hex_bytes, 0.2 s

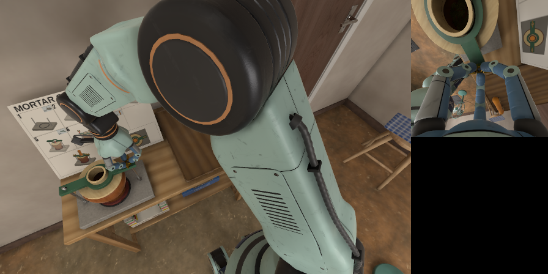R -245 531 288, 0 100 0, 44 0 90, 12, tips 0 -15 145, 13 4 144, -10 9 144. Base. Camera 706, 0 82 58, 100 0 0

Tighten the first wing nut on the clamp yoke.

8008008007F680FDACE438007FD80F7FC7FE7F87FA802801800800800
